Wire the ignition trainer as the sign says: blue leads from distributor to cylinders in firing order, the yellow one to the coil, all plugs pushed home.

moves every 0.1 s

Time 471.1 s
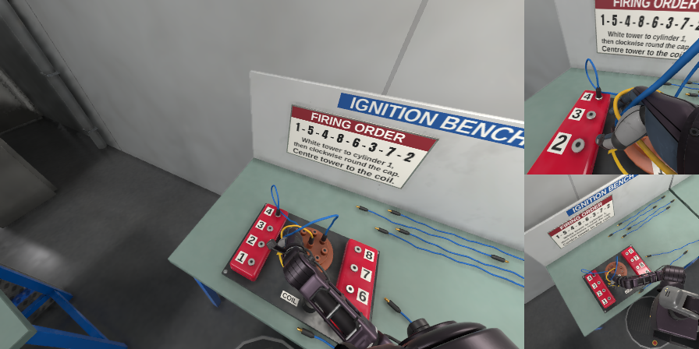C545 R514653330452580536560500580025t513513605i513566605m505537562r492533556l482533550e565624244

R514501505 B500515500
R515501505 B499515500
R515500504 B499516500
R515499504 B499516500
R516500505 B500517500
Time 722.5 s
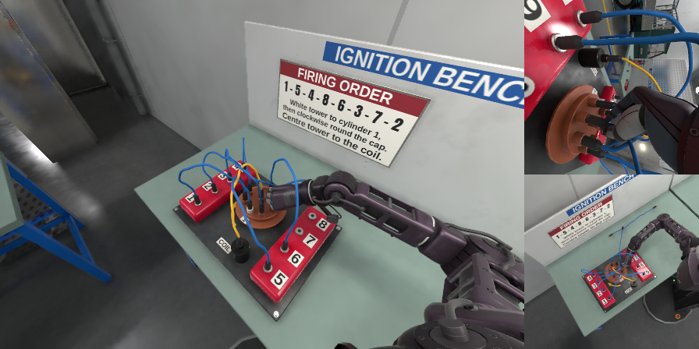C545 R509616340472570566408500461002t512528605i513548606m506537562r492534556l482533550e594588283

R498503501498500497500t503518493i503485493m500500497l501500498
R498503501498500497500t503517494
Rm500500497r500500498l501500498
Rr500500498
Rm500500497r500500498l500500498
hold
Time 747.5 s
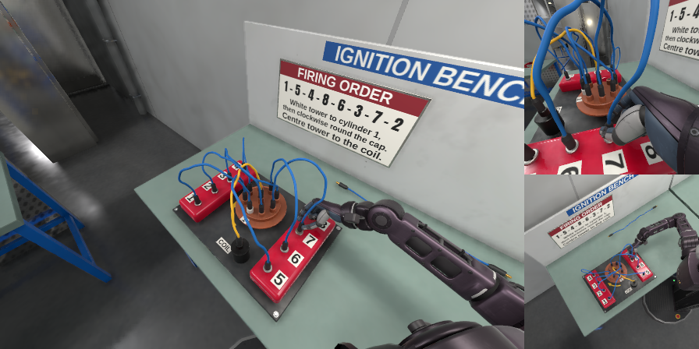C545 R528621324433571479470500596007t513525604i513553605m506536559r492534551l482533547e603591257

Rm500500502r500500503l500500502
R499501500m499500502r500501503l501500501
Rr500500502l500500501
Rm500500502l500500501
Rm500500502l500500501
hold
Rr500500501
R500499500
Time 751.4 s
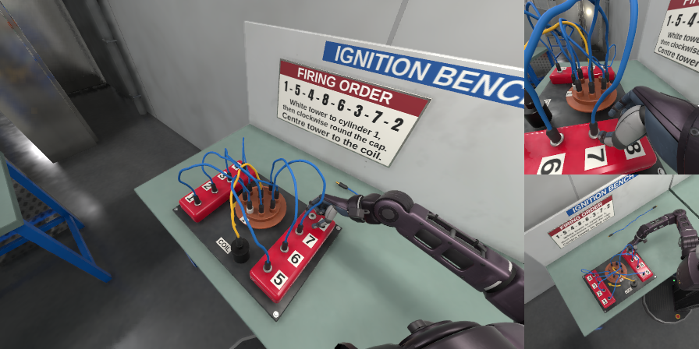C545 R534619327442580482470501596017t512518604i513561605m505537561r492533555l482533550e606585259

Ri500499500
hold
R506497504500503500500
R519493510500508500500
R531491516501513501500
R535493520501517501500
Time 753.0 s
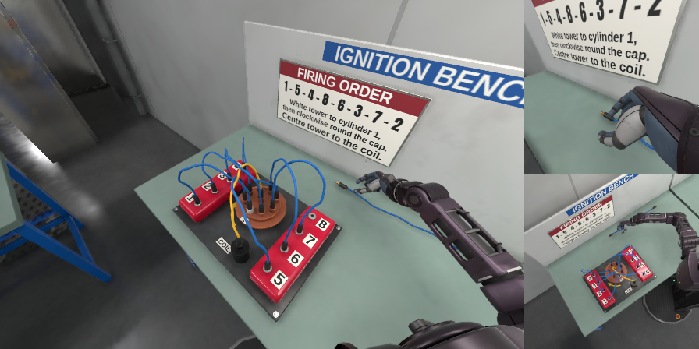C545 R577622359441575530545500589017t513519604i513560605m505537562r492533555l482533550e603590258

R522524530501520501500
R518528530500519500500
R511529526500516499500
R503526519500510499500
R498518511500505499500
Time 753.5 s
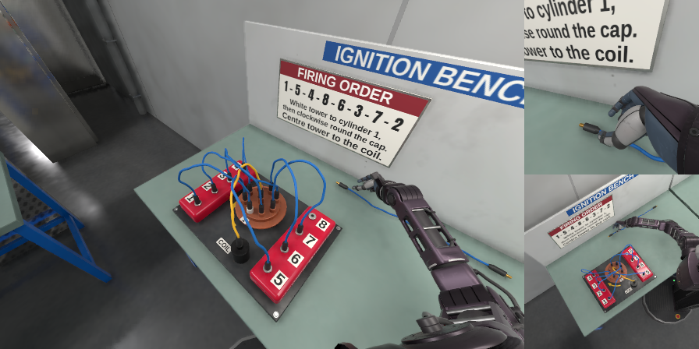C546 R586635372450574545568501574017t513519604i513560605m505537562r492533555l482533550e592602267

R497508505
hold
hold
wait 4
R500499499
hold
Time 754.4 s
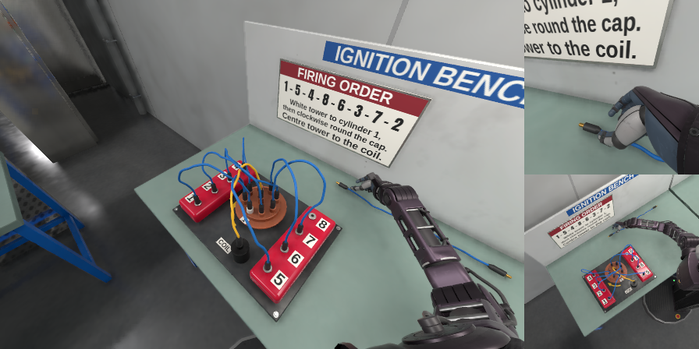C545 R586637374452575546569500573017t513519604i513560605m505537562r492533555l482533550e590603269

hold
hold
R492506507501501500500
R486512513t501505499i501494499l501500499
R483517515t500502500i500498500l501500500
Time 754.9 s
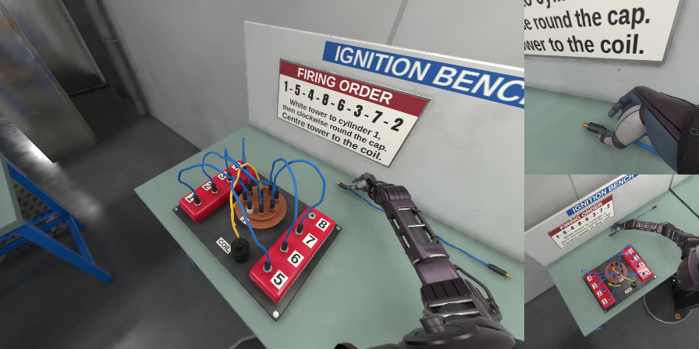C545 R583640377452574547569500572013t513521604i513557605m505537562r492533555l482533550e587605271

R487517511t501507499i501493499r500501499l500500499
R492516506t499499501i499501501r500501500l500499500
R496512502t500506499i500493499r500500499l500500499
R498507500t499497501i499503501r500500501l500500501
hold
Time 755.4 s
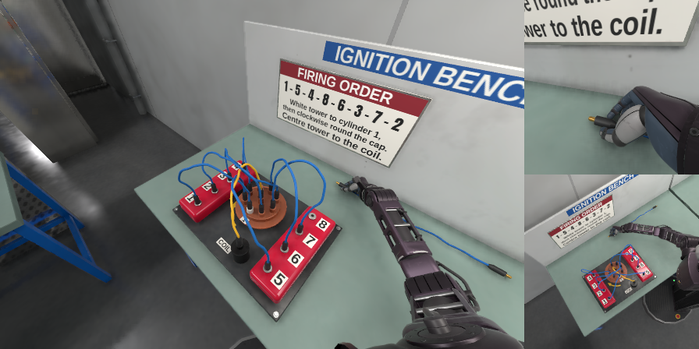C545 R580646379452574547569500572009t513524604i513555605m505537562r492534555l482533550e582607275

Rt500496501
Rt500503501i500495500
Rl500500499
R499500500t500506500i501494500
Rt499507500i501494500
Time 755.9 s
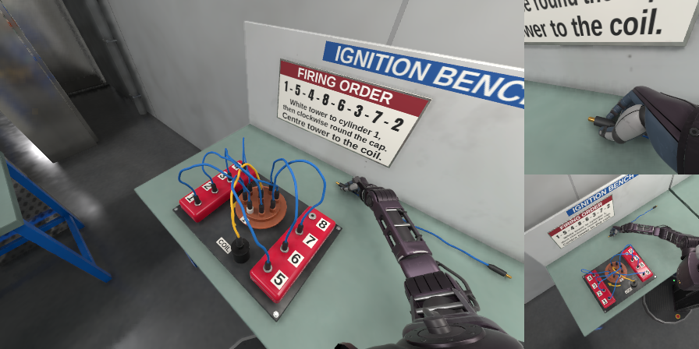C545 R580646379452574547569500572006t514525605i513552606m505537562r492534556l482533550e582607275

Rt499503500i500497500
Rt500510496i501490496r500500499
Rt501519492i503481491m500500497r500500497l501500498
Rt501523490i504479490
Rt500515495i502487495l501500498
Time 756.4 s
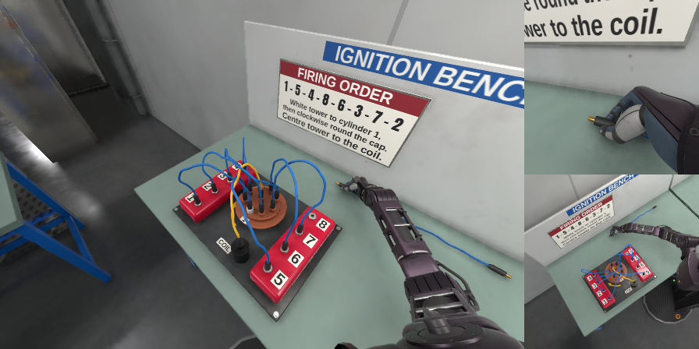C545 R580646379452574547569500572003t514527604i513549605m505537559r492534553l483533548e582607275

Rt500512497i502490497m500500497r500500498l500500498
Rr500500498l500500498
Rm500500497r500500498l500500498
Rr499500498l500500498
Rt500511496m500500498r499500498
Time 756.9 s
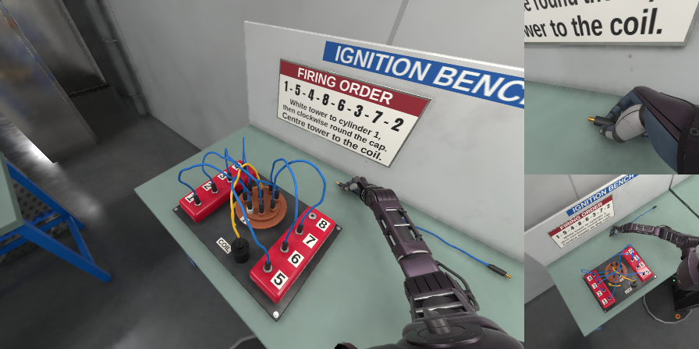C545 R580646379452574547569500572004t514527605i514550606m505537556r492534550l482533545e582607275

hold
Ri501488496m500500498r500501498l500501499
hold
hold
R496488503502499499500
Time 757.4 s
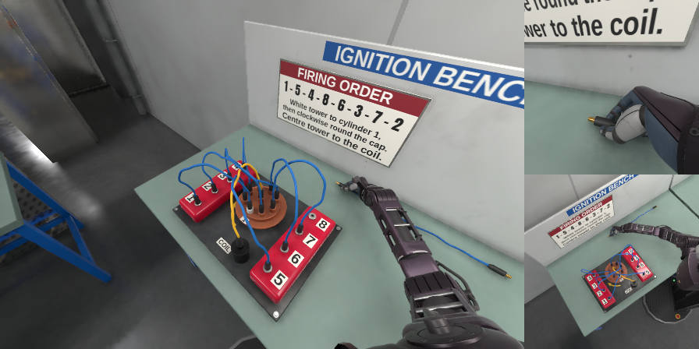C545 R580646379452574547569500572004t513527604i513550605m506537554r492535548l482534544e582607275

R492475507504497498500i502489496m500500499r500501499l500501499
R485463516508494496500
R479459523511492493500
R473460528514490491500
R472462528515489490500
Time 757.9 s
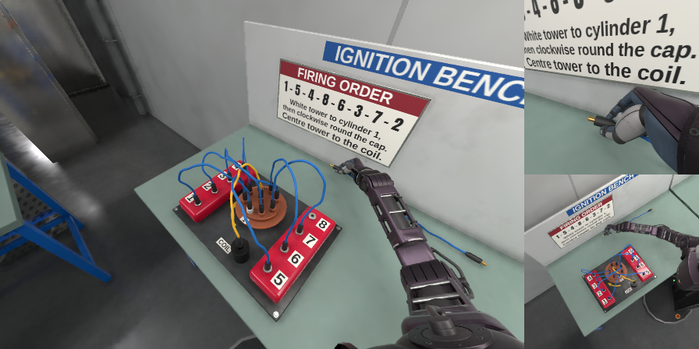C545 R571629389453571553559481578004t513526604i513550605m506537553r492535547l482535543e581605279

R471465527514488490500
R472467525514489490500
R473469524514489489500
R473472522513489489500
R473472520513489488500t502512496r500501499
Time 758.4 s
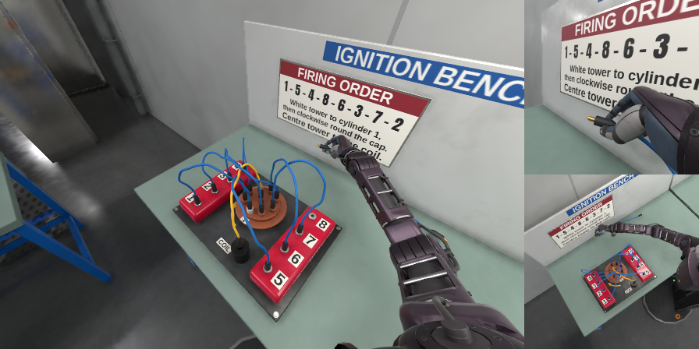C546 R559615401455567559540456580004t513526604i513550605m506537553r492535547l482535543e578599290

R473473518512489487500
R473474516512489486500
R474475513511489486500
R474476511511489486500
R474477509510489486500t501513496i502488496
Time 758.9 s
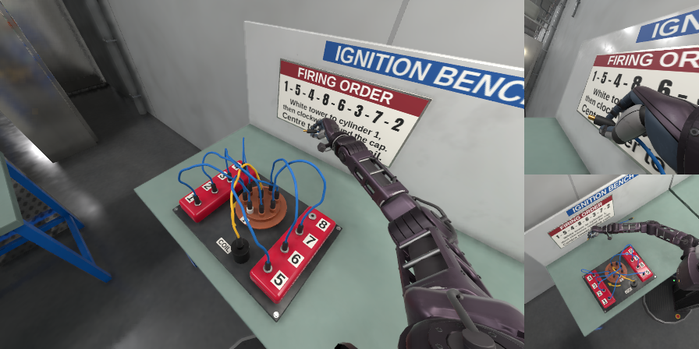C546 R547603409458565564513434574004t514526604i513550605m506537553r492536547l482535543e577589299

R475479507510489485500t500512497i501489496
R475481506510489485500
R475483504509489485500
R475485502509489485500
R475487500508489485500
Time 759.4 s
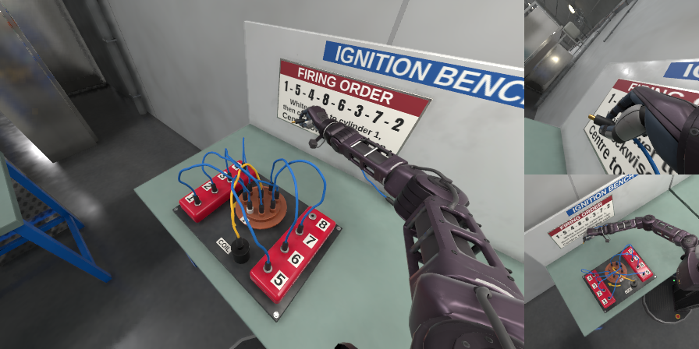C546 R534593413463563568479423560004t515526605i513550605m506537553r492536547l482535543e576574307

R474489499508489484500
R474491498508489484500
R473494497507488484500
R474497496507488484500
R473499495506487485500
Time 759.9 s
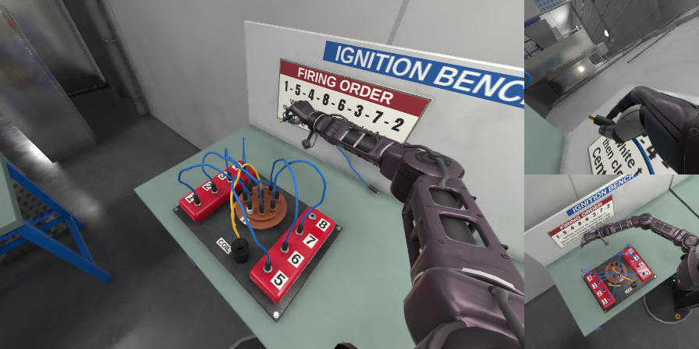C546 R522590413466564569448426543004t515526605i513550605m506537553r492536547l482535543e572564312

R473503494506487485500
R473505493506487485500
R474509491506486485500
R475510490505485486500
R475513488505485487500
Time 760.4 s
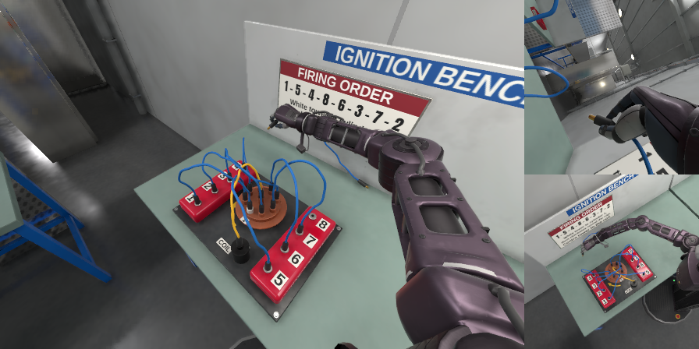C546 R509594409466566567424439521004t515526605i513550605m506537553r492536547l482535543e564560316

R476514487505485487500
R479515485505484488500
R480515483504483489500
R483515481504483490500
R485514480505482490500t499512496
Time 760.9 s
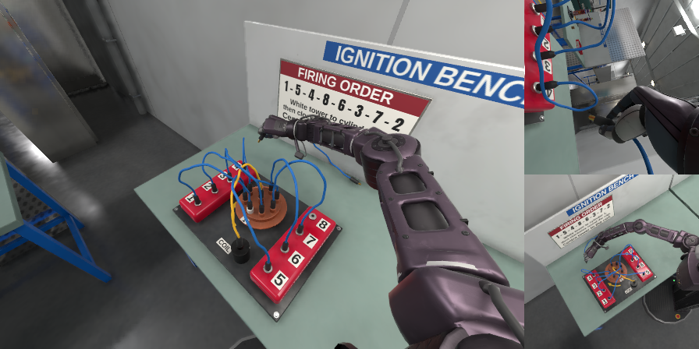C546 R500602402461567563412452496004t515526605i513550605m506537553r492536547l482535543e557560318

R488513479505482491500
R490511478505481492500
R492510477505481493500
R493508476506481494500
R496507475506481494500
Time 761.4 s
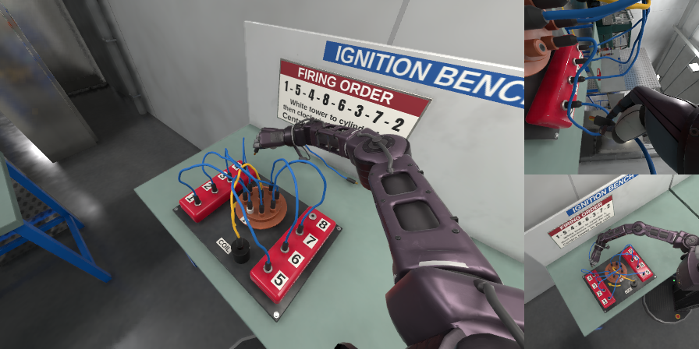C546 R495608391450567555414467462004t515526605i513550605m506537553r492536547l482535543e555560319

R498505475506481494500
R500504475506481495500t498513496i502488496
R500503474506481495500t498512496i502489496
R501503474506480495500
R502502474506480495500t499513496i502488496
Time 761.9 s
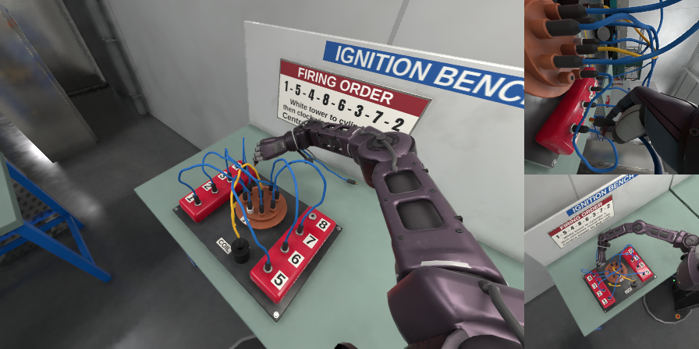C546 R495610378439566544429480432004t513526605i513550605m506537553r492536547l482535543e556559319

R503502474506481495500t501513496i502489496
R504502474506481495500t501515495i502486495
R504503473507481495500t501514496i502488496
R504504473507481495500
R504507476506483496500t500513496i502489496
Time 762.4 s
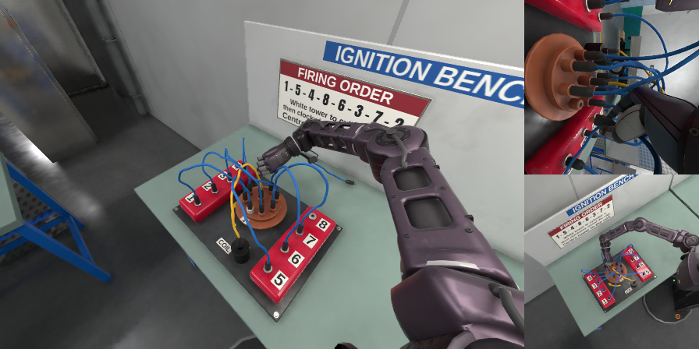C546 R497612366433567531453493412004t514527605i513550605m506537553r492536547l482535543e559556318

R504510481505487497500i502488496
R502508488503492498500
hold
hold
hold
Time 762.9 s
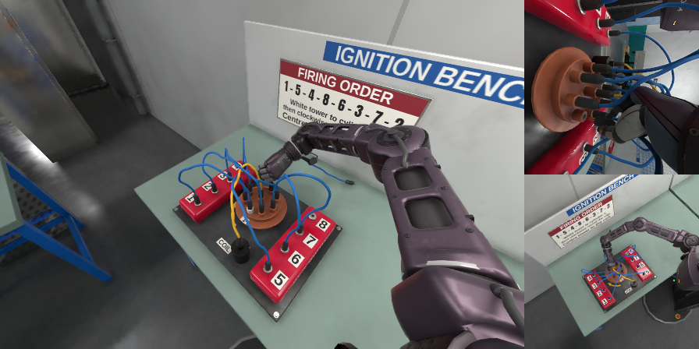C546 R498614362431568526462497407004t514527605i513550605m506537553r492536547l482535543e559555318

hold
hold
hold
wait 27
R500502498502500496500
R500505497503500492500
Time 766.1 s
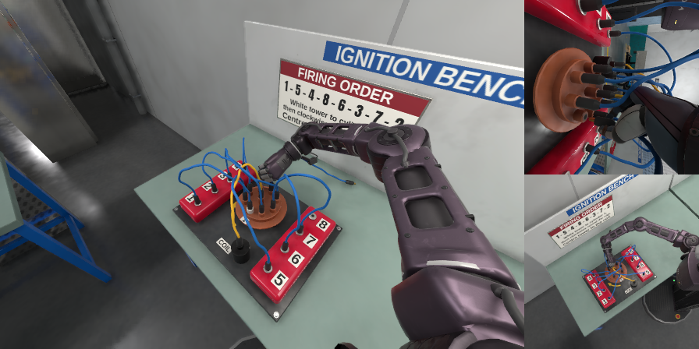C546 R499615362434570527462500407004t514527605i513550605m506537553r492536547l482535543e559555318

R499505497503500492500
R499504498t500514495i502487495
R499503499t500513496i502488496
R499503499
R499503499t500514495i502487495
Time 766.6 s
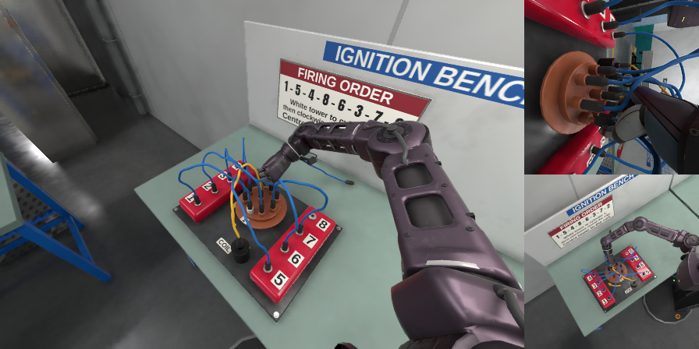C546 R499617361437573528462503407004t514527605i513550605m506537553r492536547l482535543e559554319

R499503499t501517494i503484494
R499502499t501519493i503482492
Rt501521492i504480491
Rt501524491i504478490
Rt502526489i505476488
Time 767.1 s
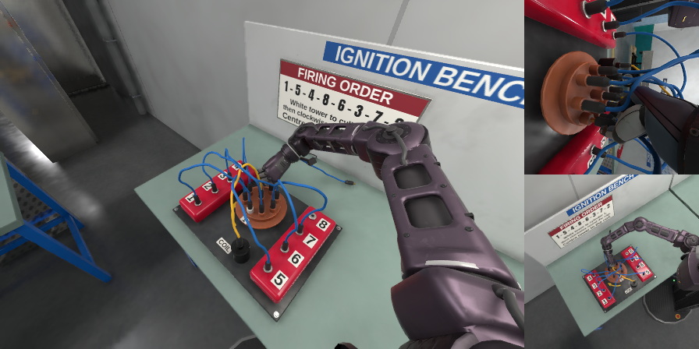C545 R499618361437573528462503407003t513527605i513549605m506537553r492536547l482535543e559554319

hold
hold
hold
R500503500t503532485i506471484
R500506500t504533483i507469482
